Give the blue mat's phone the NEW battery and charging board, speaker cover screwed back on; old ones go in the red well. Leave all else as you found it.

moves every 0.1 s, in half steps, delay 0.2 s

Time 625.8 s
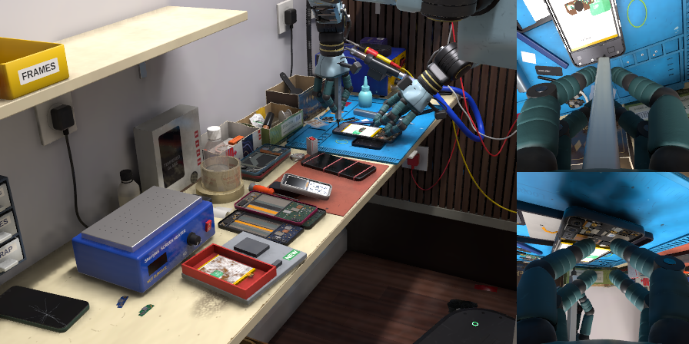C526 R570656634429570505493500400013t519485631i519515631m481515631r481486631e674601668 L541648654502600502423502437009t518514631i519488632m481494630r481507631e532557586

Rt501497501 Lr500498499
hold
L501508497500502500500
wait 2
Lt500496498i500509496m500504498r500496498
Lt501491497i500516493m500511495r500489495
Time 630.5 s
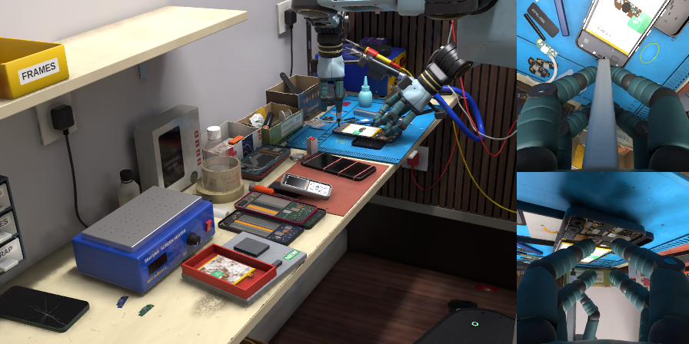C526 R570656634429570505492500400014t518485632i519516631m481515631r481486631e674600668 L540647651502600503497503400007t519512631i519489631m481496630r481504630e526564579

L509498480499358498500e496480498
L513498483499350498500
L515500486500346500500
L519498489500346500500
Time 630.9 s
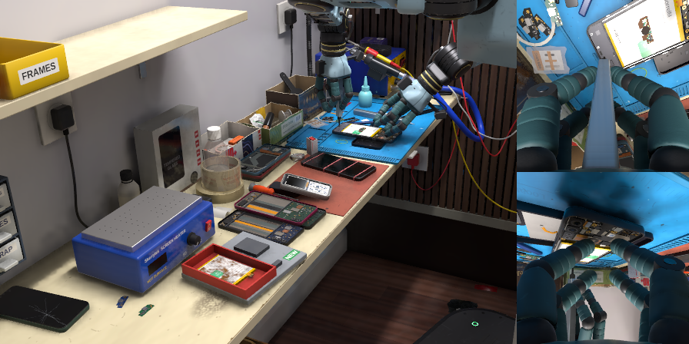C526 R570656634429570505493500400014t518485631i519515631m481515631r481486631e674600668 L541646648500600504560503420007t519512631i519489631m481495630r481505630e525561578

L520500495500346500500
L521500499500348500500
L519500505500348500500
L519500507500348500500e520492521
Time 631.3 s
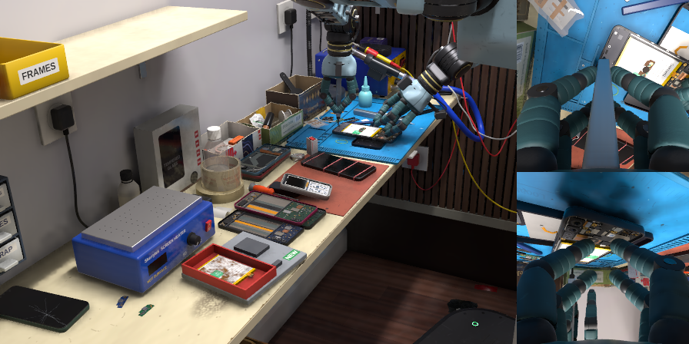C526 R570656634429570505493500400014t518485631i519515631m481515631r481486631e674601668 L544646646497600502600503496007t519512631i519489631m481495630r481505630e526559579

L516500511500346500500e522492524
L514500515501346502500e524494520
L511500519501346502500
L507498519501346502500
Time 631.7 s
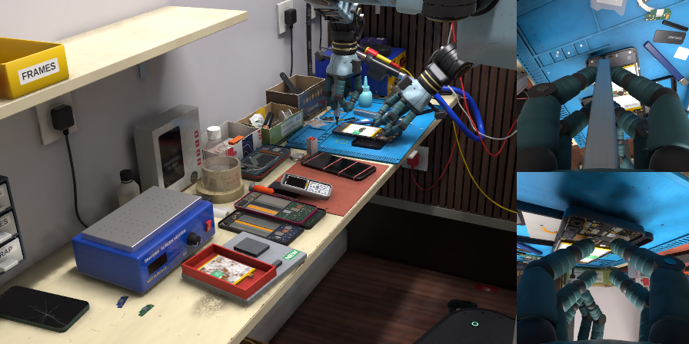C526 R570656634429570505493500400014t518485631i519515631m481515631r481486631e674601668 L547646647497600499567503574007t519512631i519489631m481495630r481505630e529558582

L503500520503348501500
Rt502499500 L497500518503348501500
L492500517502348499500
L489500516502346499500
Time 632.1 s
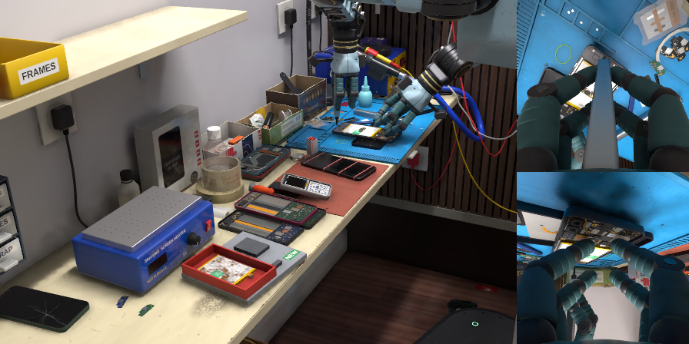C526 R570656634429570505493500400014t518485631i519515631m481515631r481486631e674600668 L548646651498600497486502599007t519512631i519489631m481495630r481505630e532559585

Ri500502502 L483500515500346500500
Rt501499501 L481500511500346500500
L481498507500348500500
Re498506497 L479498501502348499500e497486499
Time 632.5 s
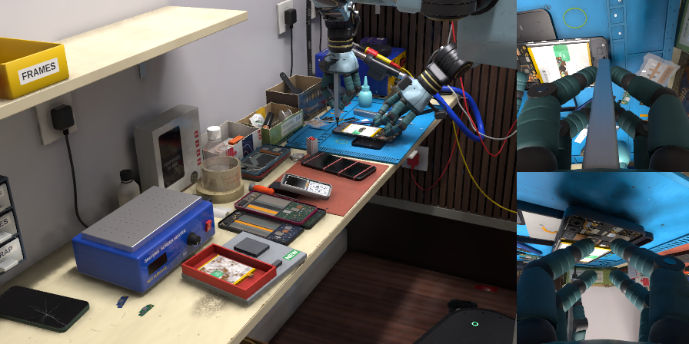C526 R570656634429570505493500400014t519485631i519515631m481515631r481486631e674600668 L547646654501600497415502552007t519512631i519489631m481495630r481505630e534559587

L477498497502348499500
L479500492502354499500
L486504492500396500500
Ri500502501 L492508495500442500500
